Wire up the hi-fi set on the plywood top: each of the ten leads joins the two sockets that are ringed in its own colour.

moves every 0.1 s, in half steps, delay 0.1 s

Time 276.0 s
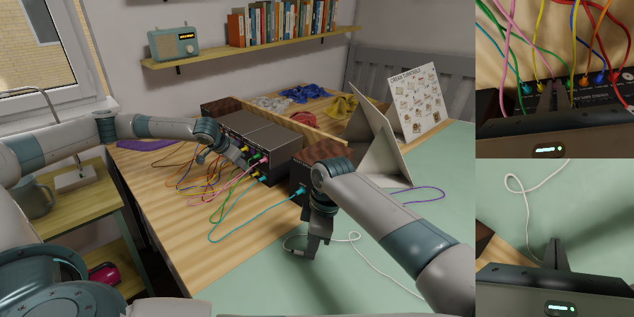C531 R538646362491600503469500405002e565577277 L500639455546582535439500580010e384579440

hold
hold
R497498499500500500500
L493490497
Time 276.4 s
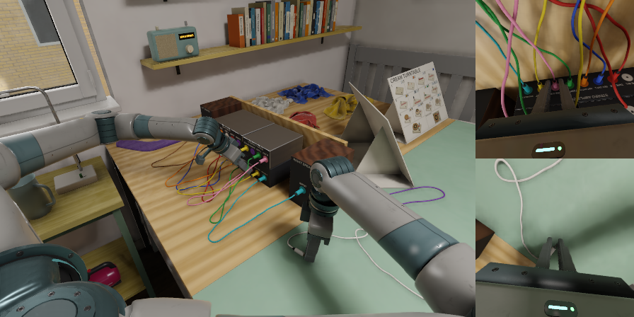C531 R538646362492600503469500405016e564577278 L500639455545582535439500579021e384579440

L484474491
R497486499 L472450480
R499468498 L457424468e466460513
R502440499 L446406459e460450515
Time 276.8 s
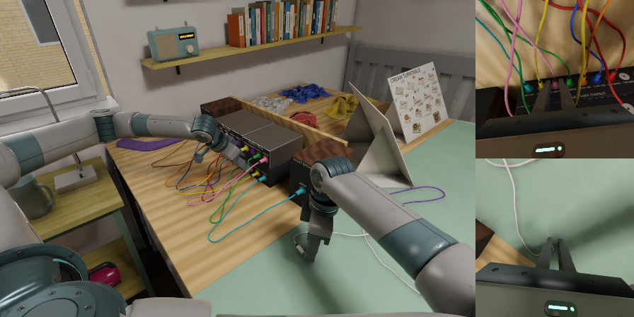C531 R538646362492600503469500405016e564577278 L498635454545582535439500579021e383577441

R505410497 L441394451e460438515
R507386496 L448402441500506500500
R508370494e506440506 L469420425501516497500
R508362494500502500500 L493448406501528497500
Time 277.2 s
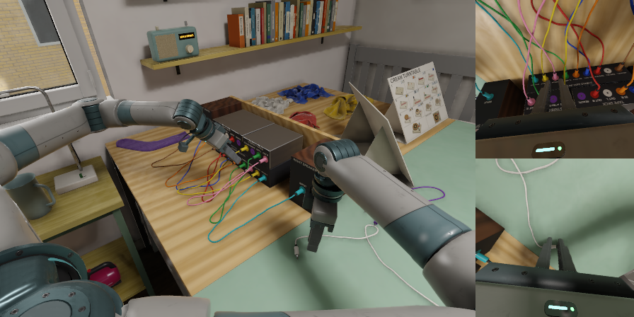C531 R539634362492600503469500405016e565572277 L489619446546582535439500579021e376568443

R508362497499506503500 L514472392499538496500
R504362499498516508500 L529486385499544496500
R502364503498526516500 L536496377501546494500
R496376515501534519491 L538498376501546494500
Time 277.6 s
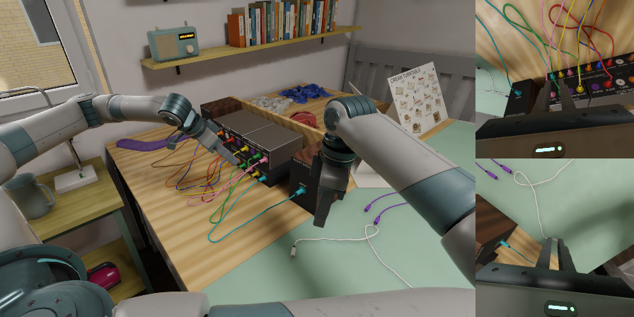C531 R541611361490599503466500406016e566562278 L490612429553581526455501589021e375566443

R487398538502538521500 L536498375500546493500e538508492
R476430569506540520500 L535498376500548493500
R466462600511540519500 L535498376500548493500
R459484622515540519500e489504570 L533500377500548493500
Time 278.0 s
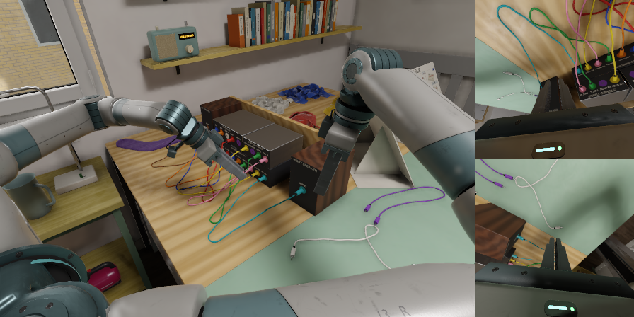C531 R540592367480598508447496415004e565555283 L497612408561578511481501598021e382567442

R455494631515540519500e487508574 L535498376500546493500
R456496633517542518500e485512575 L533498377500546493500
R455496634517542518500e481512573 L534500378501548494500
R456498635518542519500 L540516391499542496500
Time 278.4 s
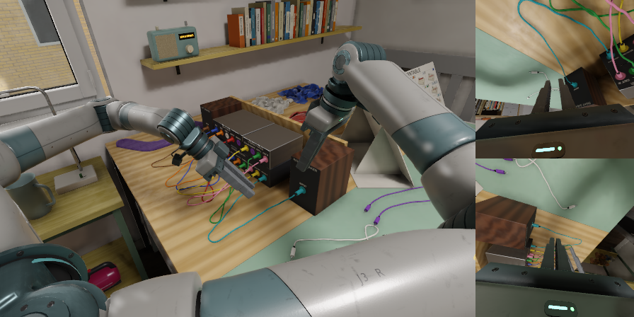C531 R534590385473595519431495427004e563556295 L502613390565576496505501600021e390569440

R456500635518540519500 L551538408499532496500
R459496636518540519500 L565558432
R459496636517540518500 L575580450501508497500
R460496635518542517500 L575586464e565556457
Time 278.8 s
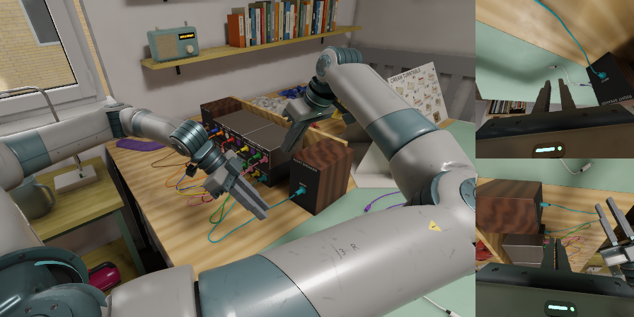C531 R526590411469588536415491448004e560558307 L512618371564575481529500596021e401574435

R459496636518542517500 L570582475
R459496636518542517500 L554564483
R460498635517540518500 L535546488
R460496635518540519500 L520526494
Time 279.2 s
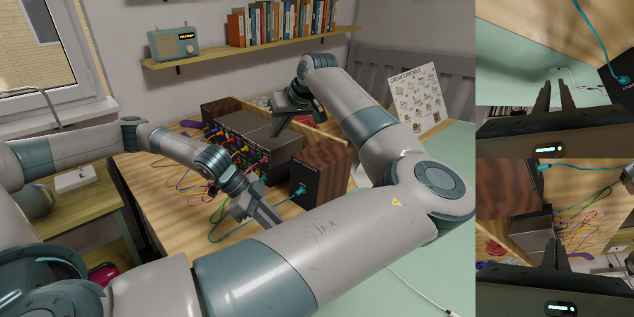C531 R520590433470581551406486468004e555560319 L524632366564575480530500595021e412582428

R462496634518540519500 L509512496500500500500
R462496634519542518500e447514579 L504506499
R464496633518542517500
R464496633518542517500
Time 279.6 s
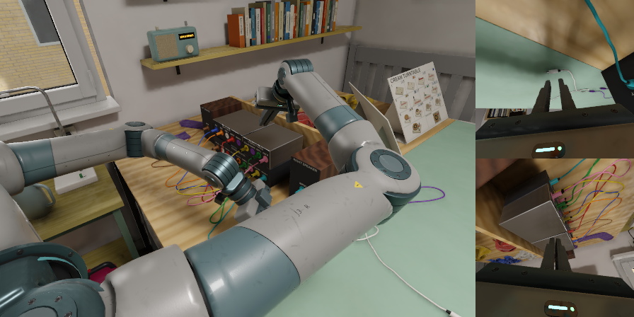C531 R514590456475573564403476489004e547563333 L527636365564575480530500595021e414585426

R464494633518542517500
R465498627517540518500
R467500620516538516500
R472516613513530513500
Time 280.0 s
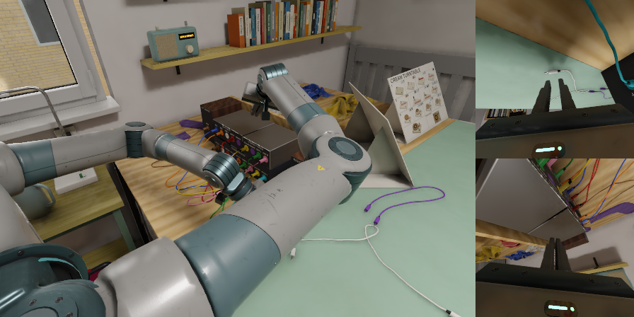C531 R508589479485564575406466509004e535565346 L527636365564575480530500595021e414585426

R477538607
R485556589506510501500
R492562568
R496558541
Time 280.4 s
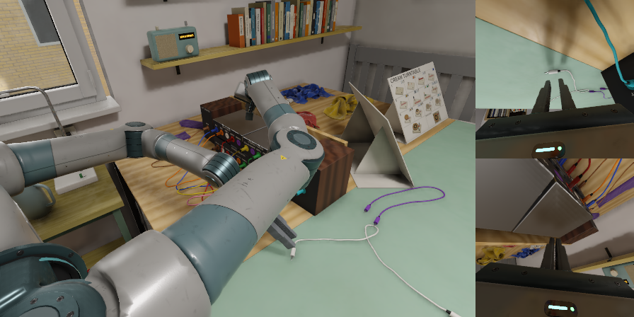C531 R504594498491559580411460519004e519567359 L527636365564575480530500595021e414585426

R498548518
R498536504e481516508
R501530497e490510507
R501522497e491508504
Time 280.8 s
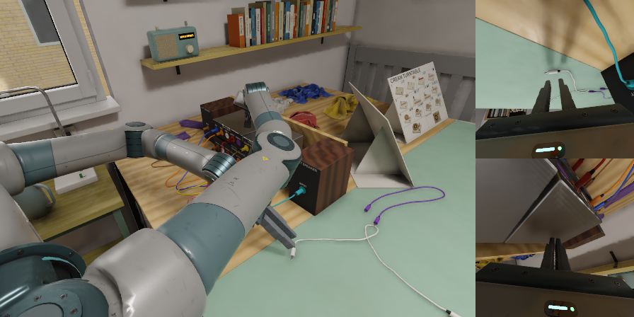C531 R504603503492559580410460520004e512571364 L527636365564575480530500595021e414585426

R499522496
R499530496
R499538496
R498540497
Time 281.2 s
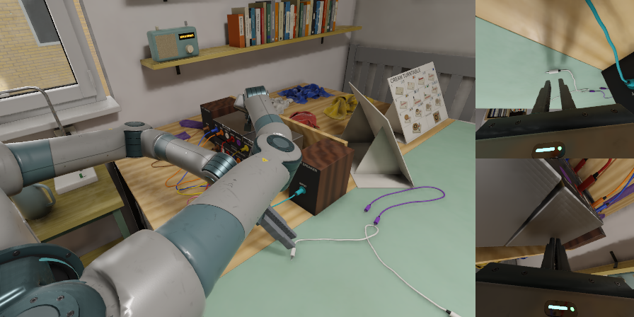C531 R504604503492557582410460519003e513572363 L527635365564575480530500595021e414585426

R498542497
hold
hold
hold
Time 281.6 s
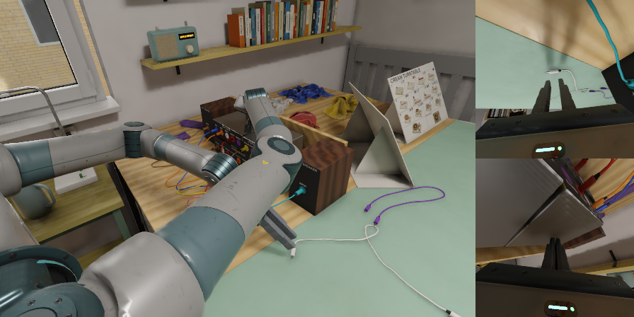C531 R504604503492555583410460518002e513573363 L527636365564575480530500595021e414585426

hold
L501500504
hold
L501500504
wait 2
R498524497
R498504497
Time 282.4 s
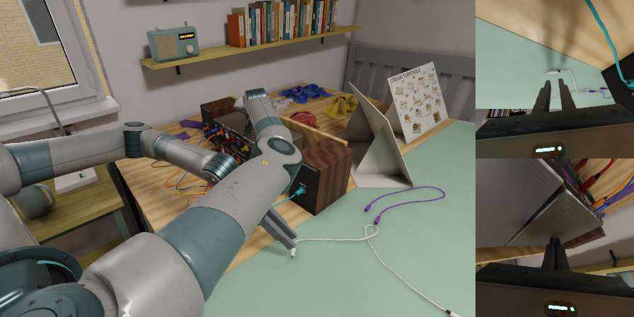C531 R504604503492555583410460518002e513573363 L527636365564575480530500595021e414585426

R501482494490498499500
R503460491495494496500
R504454488499484488500
R501460483504472481500
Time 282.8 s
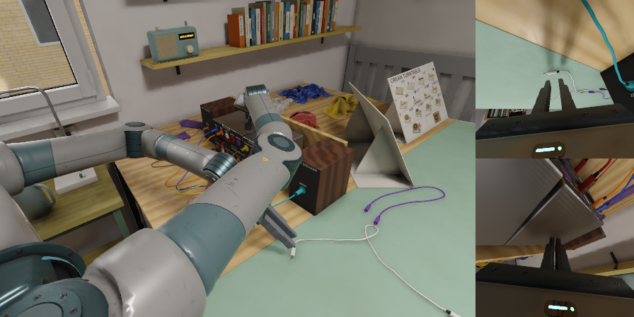C531 R504603503492558581410461519004e513570363 L527636366564575480530500595021e414585426

R501476483505464475500
R502484484507462474500
R502488484507462474500
R503488483507464474500
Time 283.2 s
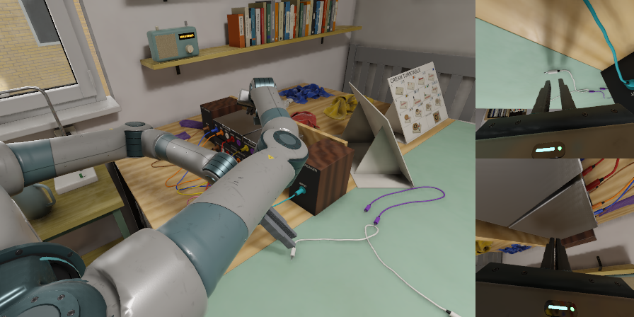C531 R505598501485558580404473501004e515569362 L527636365564575480530500595021e414585426

R502488484507462471500
R502488484507464474500
R499492488504474481500e492478506
Re497472502
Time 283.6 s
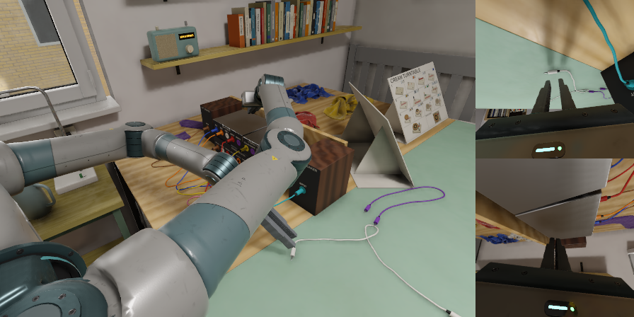C531 R506596499477558578403489479004e516568362 L527636365564575480530500595021e414585426

Re499466503
Re498470504
R498496497e495470503
Re495470503
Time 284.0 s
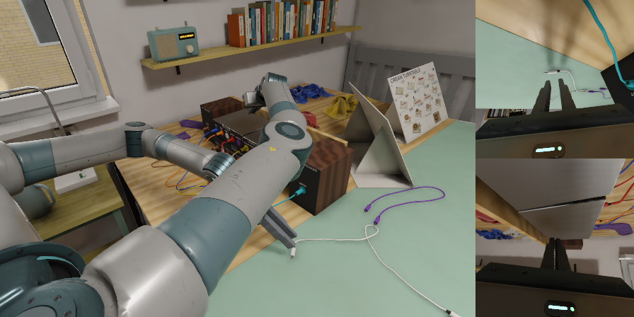C531 R506596498475558577404493474004e517563361 L527636365564575480530500595021e414585426

Re495468503
Re493472504 Le500502500
Re492472506 Le500502500
Re489464505 Le498502501
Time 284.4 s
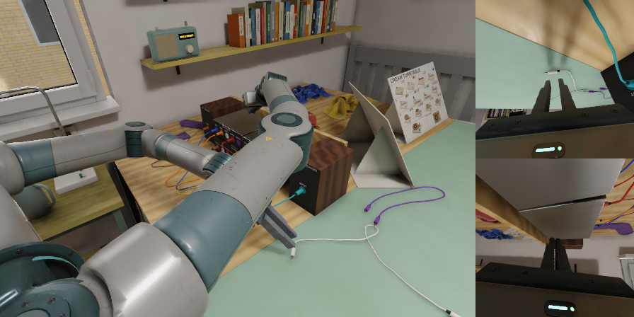C531 R506595499475558577404493474004e518559361 L527636365564575480530500595021e414585426

Re486454504
R499496496502500499500e487450509 L499498498500500500512
R502496496503492493500e482488509 L499498498500508500500
R499500496504482488500 L501498497501520502500
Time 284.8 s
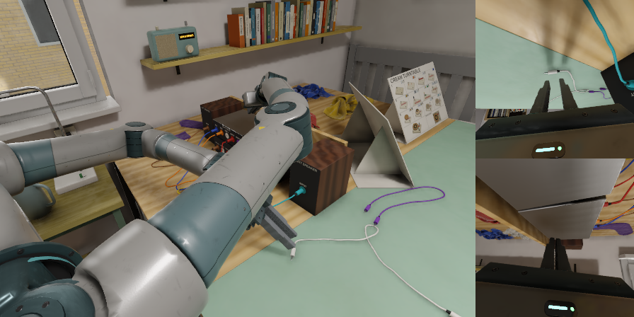C531 R506596499474558577404493474004e517552361 L527636366564575480530500595025e414585426

R496516508503480486500 L502498499504532502500
R490536521 L502496499504538502500
R487546523 L502494499504542502500
R487548513 L501494497502544503500
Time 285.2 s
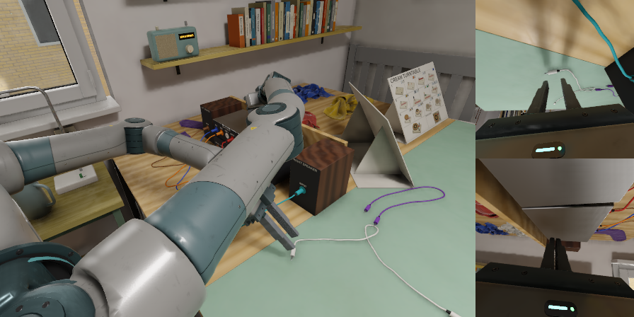C531 R506598500471559576407500464004e511555365 L528636365559576472544499590033e414581427

R493538500 L502494496502546503500
R498530494 L504494495504544502500
R500522493 L502496496504544502500
R497520492 L499496498505544504500
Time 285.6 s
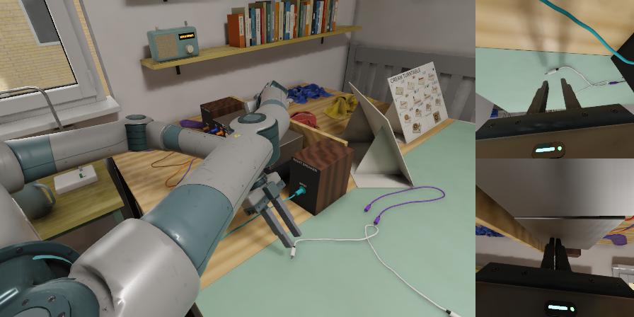C531 R505605503471559575407500464004e503561369 L528635365549577459565499576033e417579426

R496498493500500500500 L497498499500500500500
hold
hold
hold
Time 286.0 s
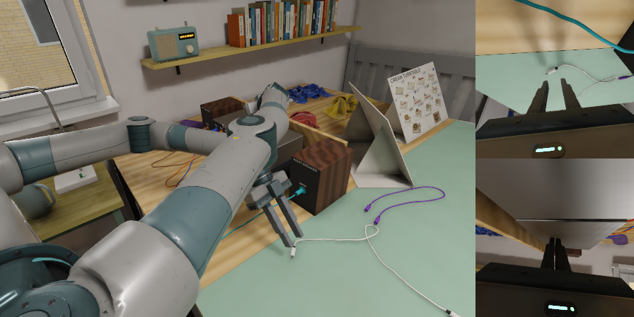C531 R506605503471558576407500464004e502562369 L528635365544578456572499570033e419580424

hold
R495496489
R496486491
R496470491 L499500498500502500497
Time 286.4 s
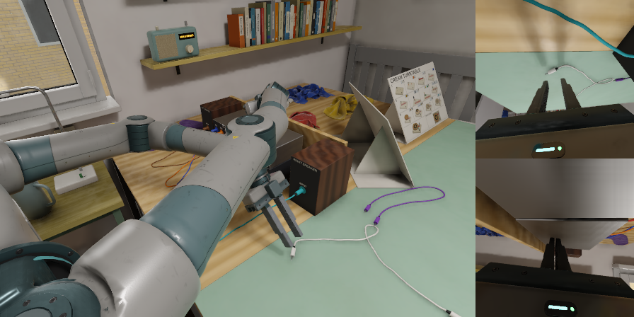C531 R505605503471558576407500464004e502562369 L528635365546578457570499572033e418579425

R496442491 L500500500503512501500
R494422492 L498502501504524502500
R496408491 L498502501504538502500
R496408491 L498504501505544504500
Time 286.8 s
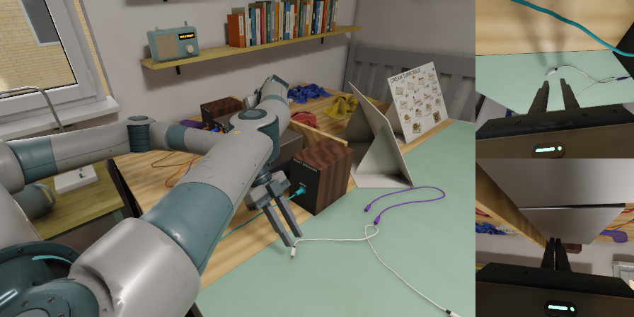C531 R505598503471558576407500464004e503558369 L528635366543578455574498567030e419580424

R496422491 L497506502505546504500
R493442490 L497504502505548504500
R495468489 L495506503505548504500
L496504505505546504500
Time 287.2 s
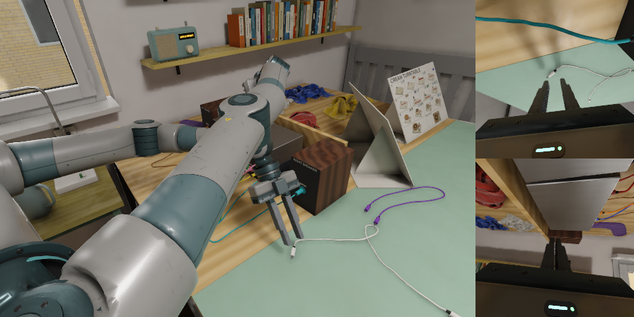C531 R505585503471558576407500464004e499551370 L528636366528580448589499546030e426581419

R496494491 L497504502505540504500
L497504502504530502500
L497502502504520502500
L497500502503512501500
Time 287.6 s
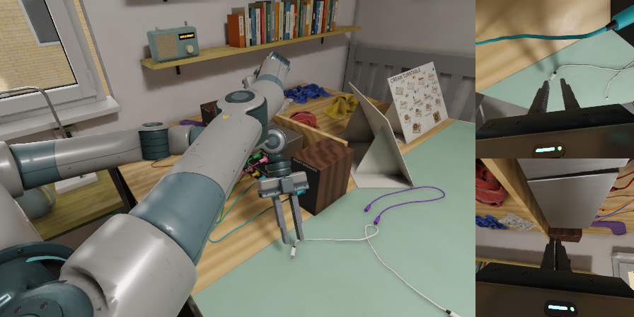C531 R505583503471558576407500464004e497550371 L528637367513582444597500523030e434580412

hold
hold
hold
hold
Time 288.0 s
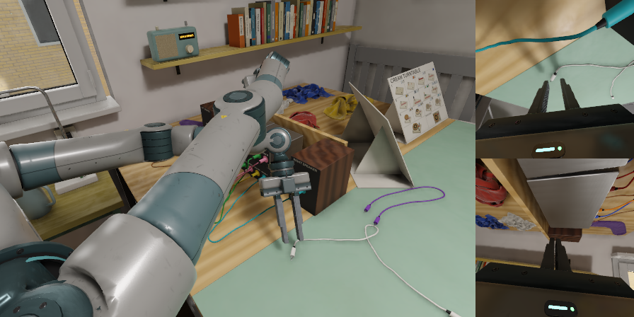C531 R505583503471558576407500464004e497550371 L528638368510583445598500517030e436580410

hold
hold
hold
L498498497
L497496495
L496496493
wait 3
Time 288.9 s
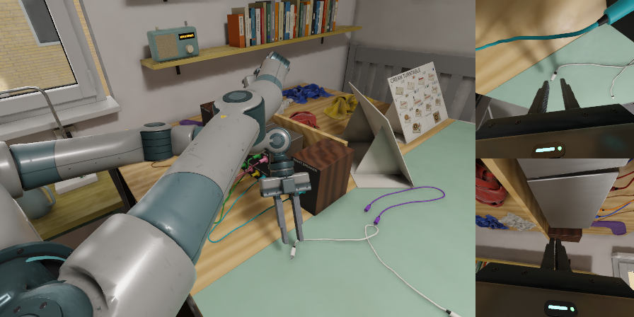C531 R505583503471558576407500464004e496550371 L528638367510583445598500518030e436579410

L502506484e509500492
Re506504498 L503516472500502500500
L502530474
L499540488
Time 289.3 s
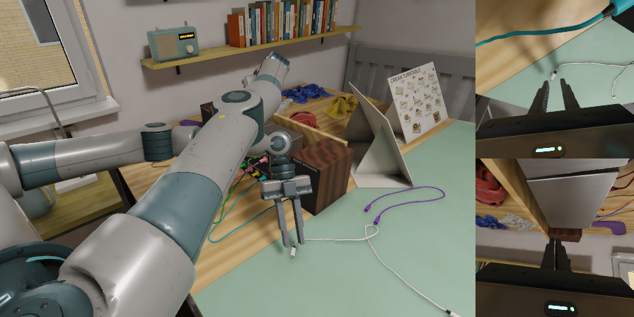C531 R505583503471558576407500464004e496550371 L528639364510583445599500517030e436579409

L498536501
L497524502
L497510502
hold
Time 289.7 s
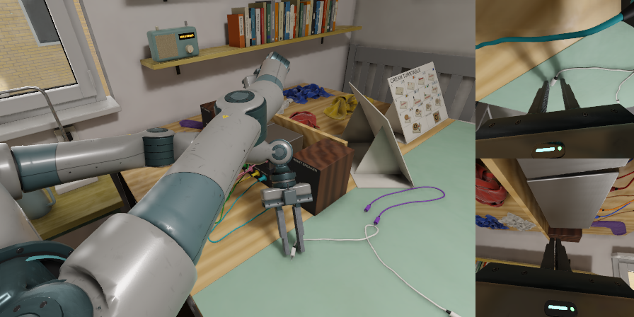C531 R505583503471558576407500464004e497550371 L528645364509583445599500517030e437583407

hold
L497498499502500499470
hold
hold
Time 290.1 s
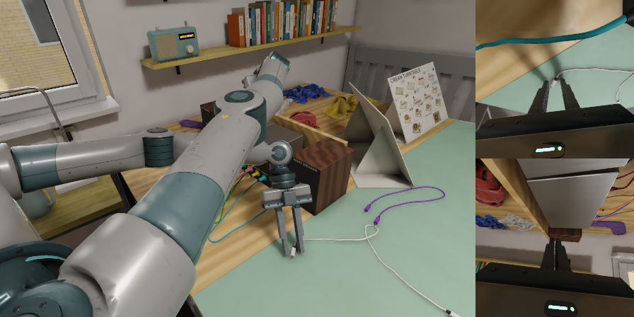C531 R505583503471558576407500464004e497550371 L528645364510583445599500517017e437583408

L497498499500500500500
hold
hold
hold
L492482498500496500500
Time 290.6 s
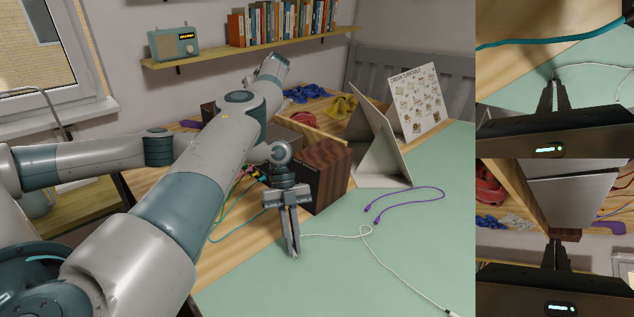C531 R505583503471558576407500464004e497550371 L528645364510583445599500517010e437583408

L482466502500490500500
L466454513500480500500
L449454524499470498500
L434462534497462499500e404486586
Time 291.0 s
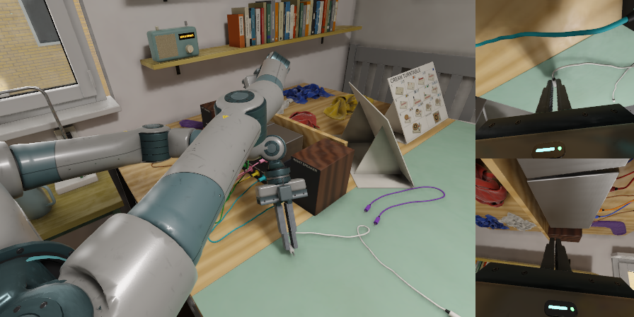C531 R505583503471558576407500464004e497550371 L525640365514583446597500524010e433581412

Re502506499 L426468540496456498500
L422472542494454499500
L421474543494454499500
L421474543496454501500
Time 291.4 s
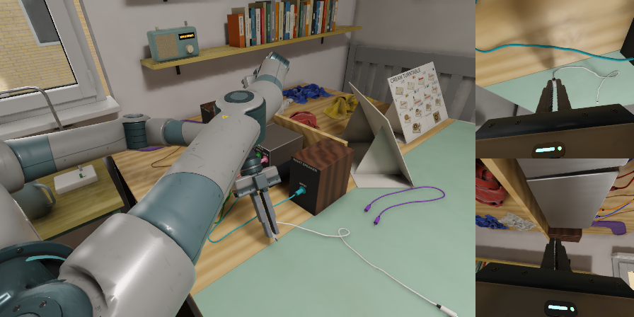C531 R505583504471558576407500464004e497550371 L513635372528582450588499548010e415579427

L422472545497454499500
L425470550497454499500
L427466556497456499500e392472541
Re503504498 L426460566498456501500
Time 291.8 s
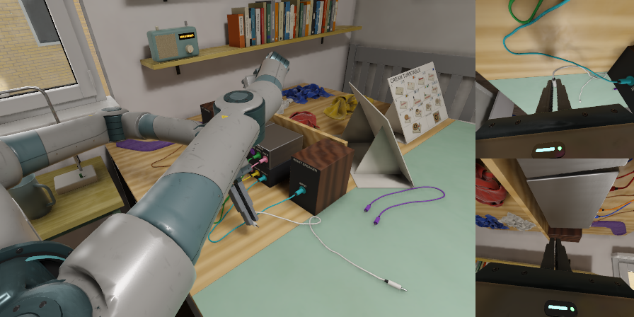C531 R505583503471558576407500464004e497550371 L500631381542581458572499570010e395576437

L425454574499454503500
L424450580499454503500
R499498488 L426448583501454502500
L426446588501454502500
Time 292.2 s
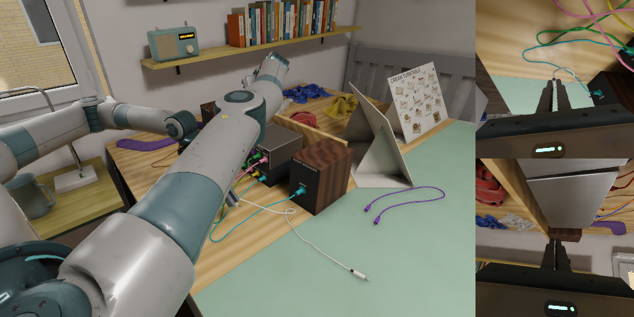C531 R505583504471558576407500464004e497550371 L489624392550581469553500585010e376569443

R498500489 L427446589501454502500
R498514489 L431448592499452503500
R498532489e520524494 L436454596501452502500e416464501
R498552489e533532488 L444460603501452502500
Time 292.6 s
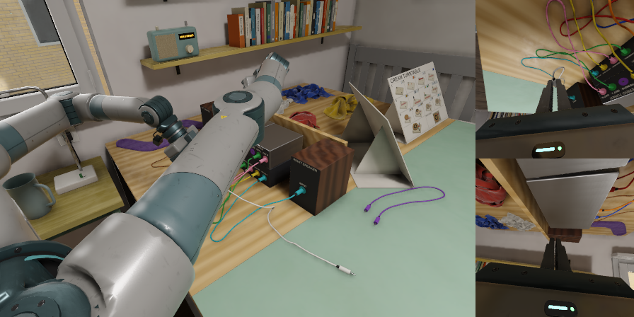C531 R505583504471558576407500464004e497550371 L477615408556581484528500596010e358563445

R499562488e535536488 L449464611501454502500
R499568488 L454470618499454503500
R499566488 L458474624499454503500
R498564489 L461476629501452502500
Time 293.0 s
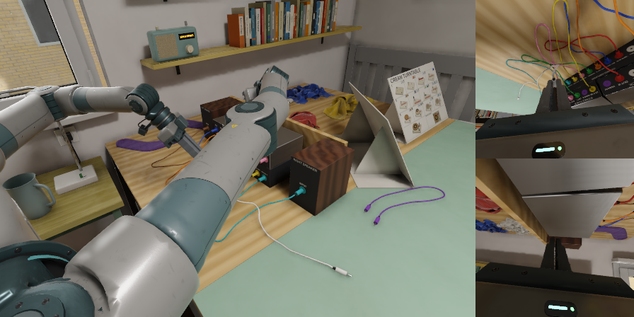C531 R505593503471559576407500464004e503555369 L468609426558582499501500600010e346558444

R499558491 L464478630501452502500
R499546491 L466480629501452502500
R499534491 L469482629501452502500
R498524489 L480492624501456502500e506494501
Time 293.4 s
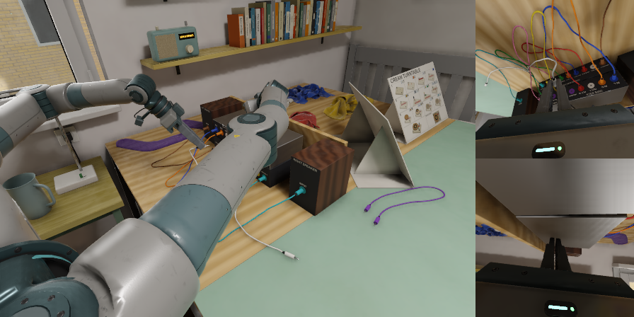C531 R505604503471558576407500464004e503561369 L461606449555582514473501596010e340557443

R498520489 L497506618501460502500e525500505
R498528489 L526532608501468502500e549510508
R499536491 L550552599503474501500e573524512
L563562588503482501500e586530510
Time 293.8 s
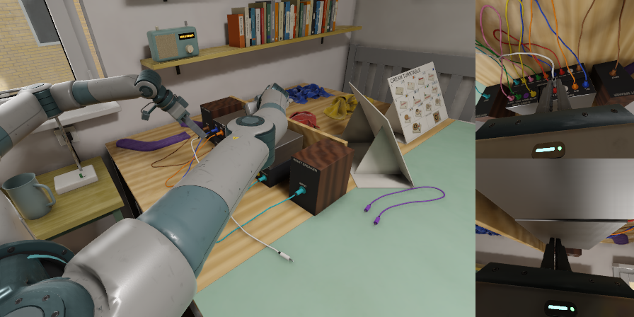C531 R505605503471557577406500465004e502563369 L460607471549583527450501586010e342556443

L564558575503486501500e579528507
L554542553
R497538488 L542526534
L527510518
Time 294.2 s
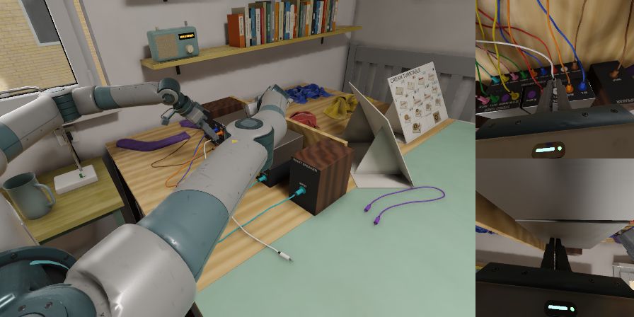C531 R505605504471555578406500465004e501564370 L470616483546583532443500582010e355560445

L516504509
L508502504
hold
hold
